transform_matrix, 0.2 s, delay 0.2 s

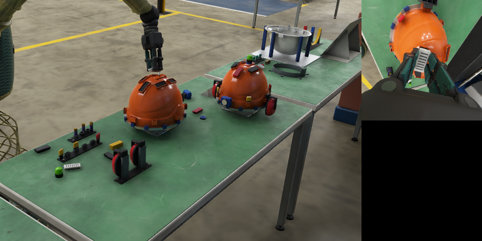R 776 -334 250, -1 -48 -88, 42 -80 43, 25. Base. Camera 242 -2090 875, 32 84 -43, 94 -33 5
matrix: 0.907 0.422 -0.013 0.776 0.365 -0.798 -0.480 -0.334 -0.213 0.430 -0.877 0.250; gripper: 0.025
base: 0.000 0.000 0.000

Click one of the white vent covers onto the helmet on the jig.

matrix: 0.908 0.418 -0.024 0.775 0.355 -0.799 -0.486 -0.341 -0.222 0.432 -0.874 0.238; gripper: 0.000
